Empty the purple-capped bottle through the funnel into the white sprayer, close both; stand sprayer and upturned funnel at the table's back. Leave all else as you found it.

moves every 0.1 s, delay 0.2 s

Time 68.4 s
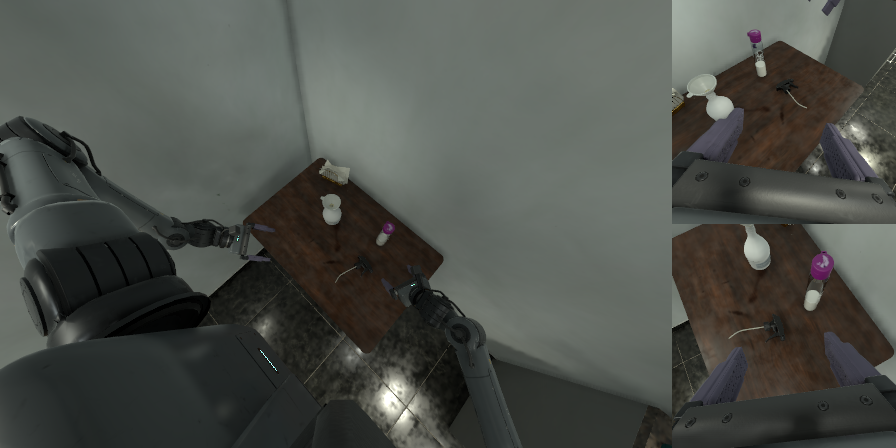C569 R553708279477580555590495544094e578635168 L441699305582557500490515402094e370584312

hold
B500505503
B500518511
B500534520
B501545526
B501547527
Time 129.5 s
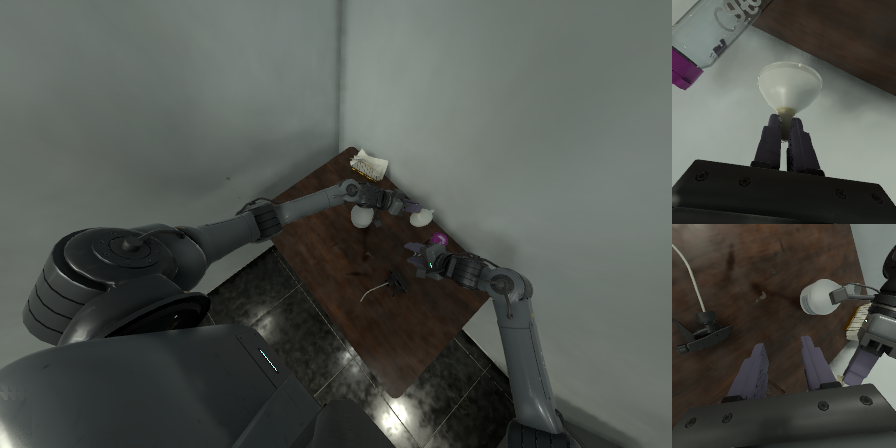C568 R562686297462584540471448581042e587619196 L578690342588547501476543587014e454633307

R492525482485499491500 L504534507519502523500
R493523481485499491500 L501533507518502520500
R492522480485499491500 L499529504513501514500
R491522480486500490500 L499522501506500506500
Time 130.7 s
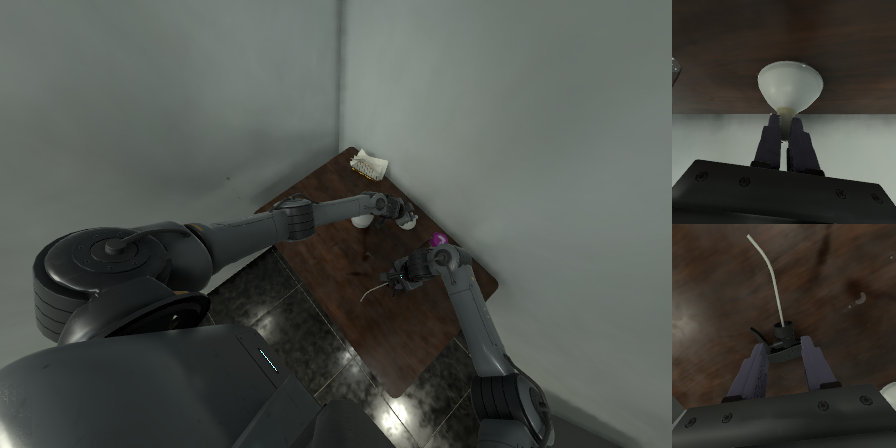C568 R555707279490599496462499593042e577620213 L580715346564574519471500596014e476626304

hold
R499501499
hold
hold
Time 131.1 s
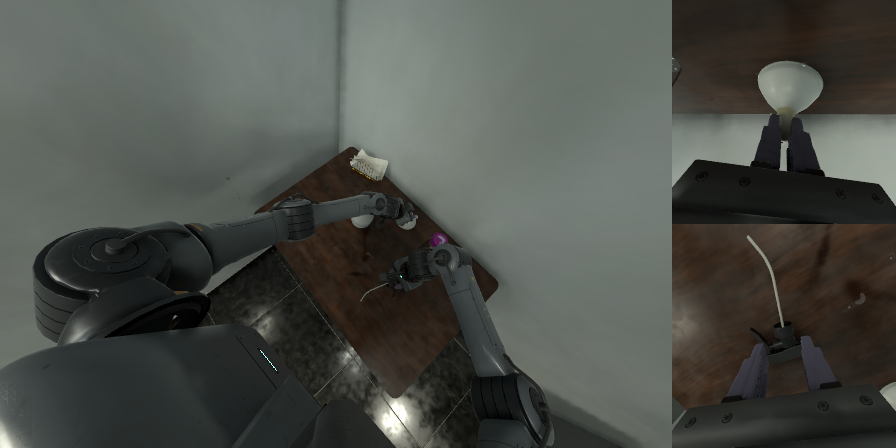C568 R554707279490599496462499593042e577620213 L580715346564574519471500596014e475626304

hold
R499504500 L500500500500500500530
R499509500
R498512499e498500503
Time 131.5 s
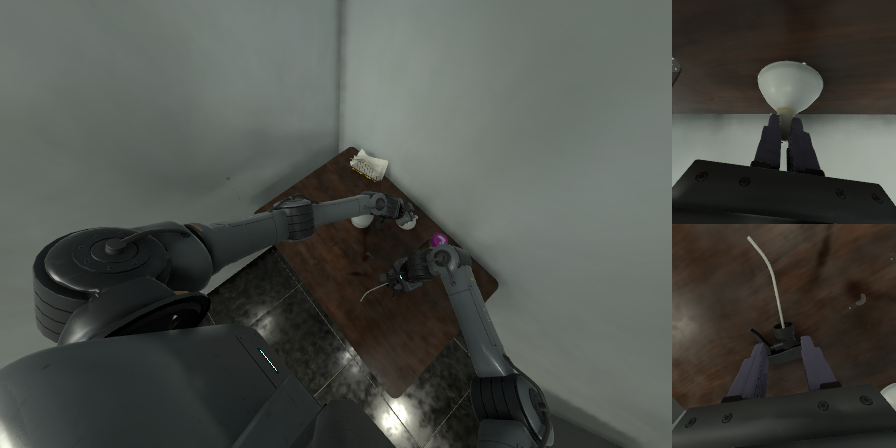C568 R554708279490599496462499593042e577620213 L580715346564574519471500596014e475626304

R499511499e499500502
R500510500
R499511499 L500499500
R498513499 L496493499
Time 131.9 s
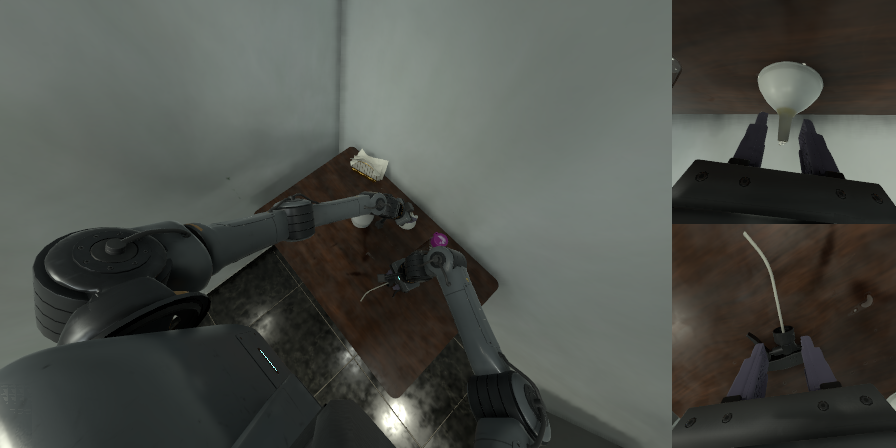C568 R554713278490599496462499593042e576621213 L580715346564574519471500596044e475626304

R498515500 L491485498
R497518500 L488479497
R497521499 L488477496
R498521498 L490481496
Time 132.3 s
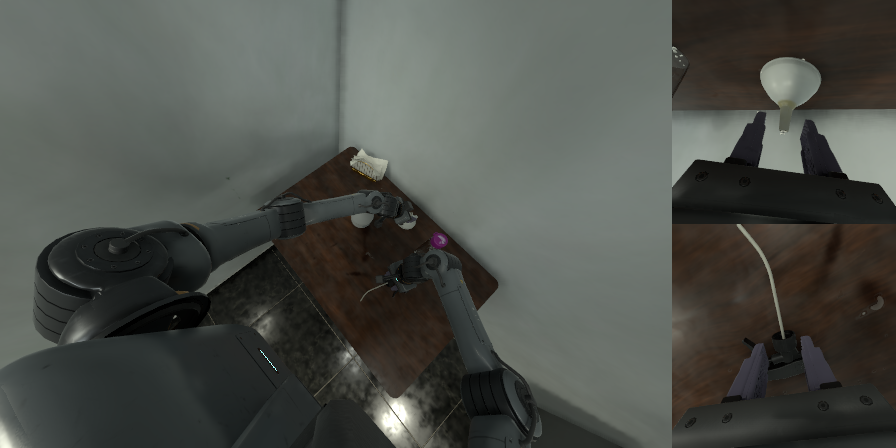C568 R553719278489599496462499593042e573623214 L577709345564574520471500596044e465629307

R499518499 L492486498
R499511500 L496492499
hold
hold
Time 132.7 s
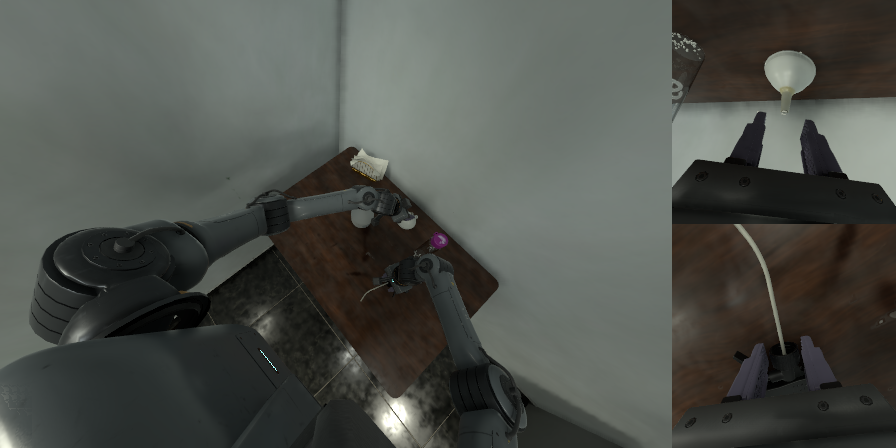C568 R552727278489599496462499593042e570625215 L573702344564575520471500596044e458631309

R500500500500500499485
hold
hold
hold
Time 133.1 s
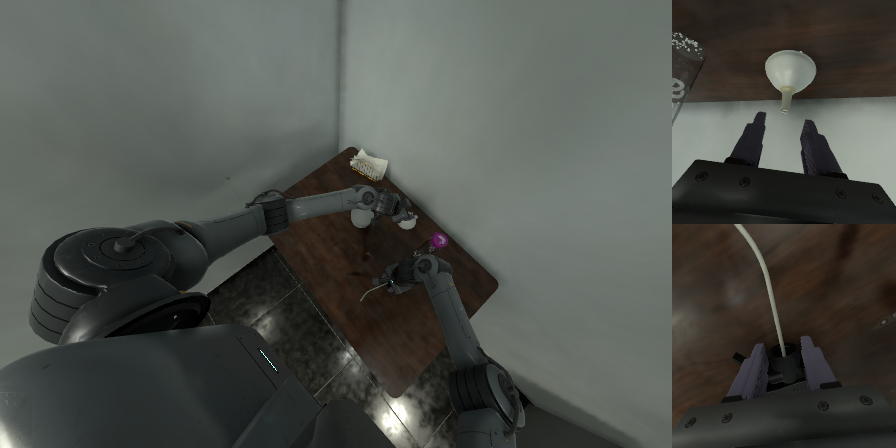C568 R552727278490599496462500593042e569625215 L573703344564574519471500596044e458631309

hold
hold
hold
hold
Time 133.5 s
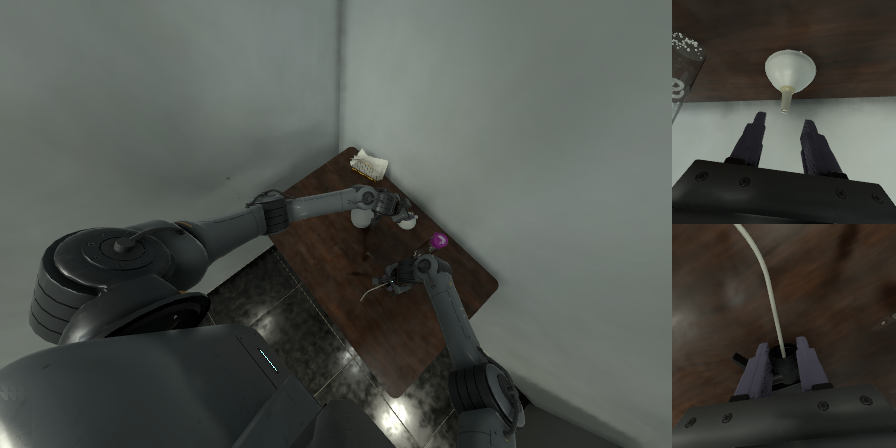C568 R552727278490599496462500593032e569625215 L573703344564574519471500596044e458631309

hold
R501499500
hold
hold
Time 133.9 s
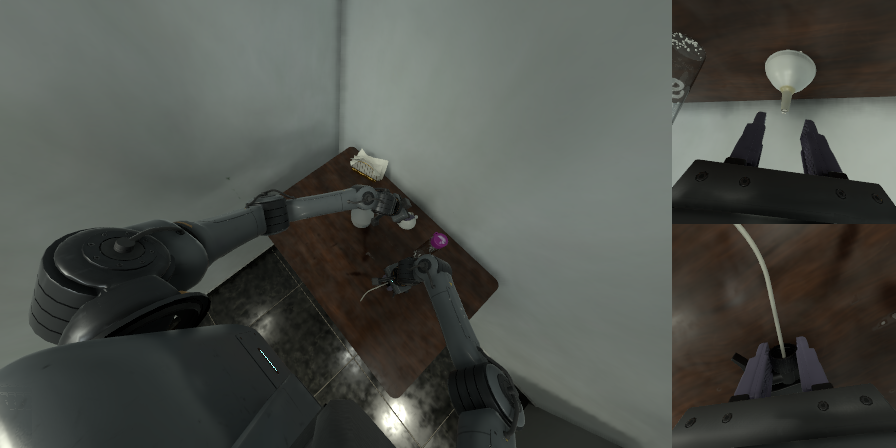C568 R552727278490599496462500593032e570625215 L573703344564574519471500596044e458631309

R501500500
hold
hold
R500499500
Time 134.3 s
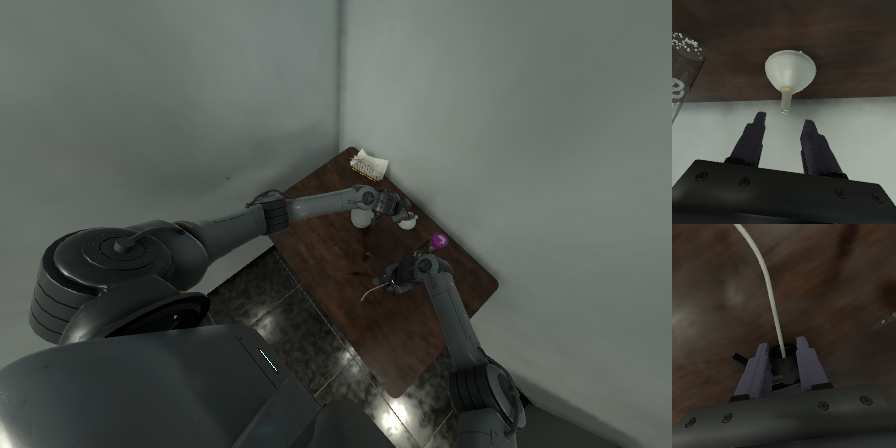C568 R553727278490599496462500593032e570625215 L573703344564574519471500596044e458631309

R500495500e500493502 L500495500e500493503
R500487500e500485502 L500487500e500484503
R500481501e499480501 L501480501e500480501
R500481501e499481501 L500481501e501480499
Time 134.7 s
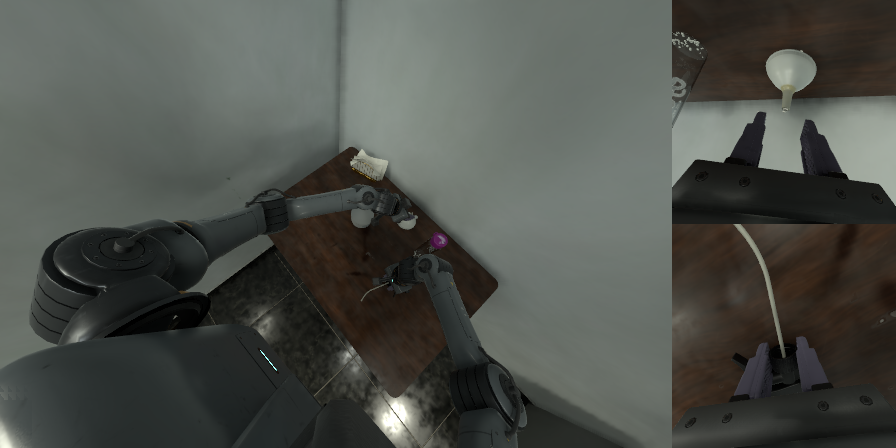C568 R553725278490599496462500593032e570622215 L573700344564574519471500596044e458628310

R500486500e499486501 L500487499e500485500
L500494499e500494500
L500499500
hold
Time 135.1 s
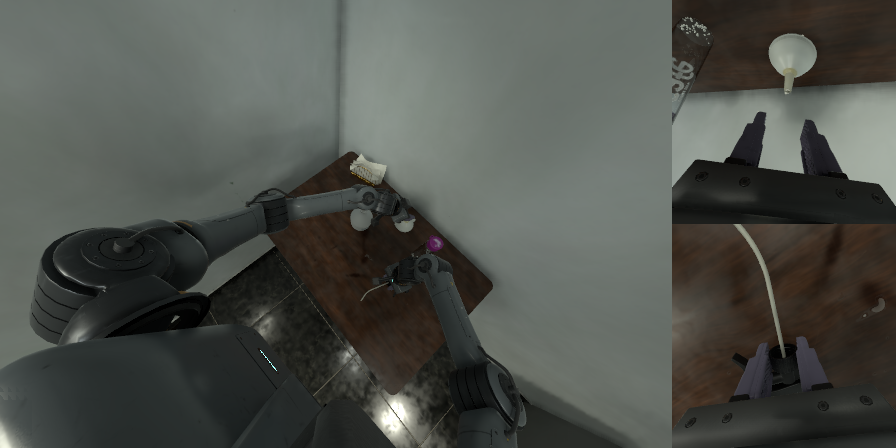C568 R551724274490599496463500593032e567621212 L572699340564574519472500596044e456627307

R500499500
hold
B500501499
B500508494
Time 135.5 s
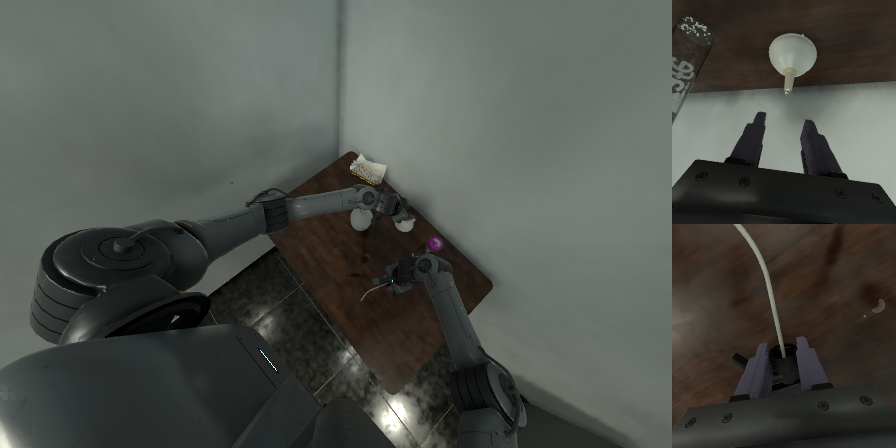C568 R551724274490599497463500593032e568621211 L572700340564574519472500596044e456627307

B500520484
B499534474
B499547466
B500555460
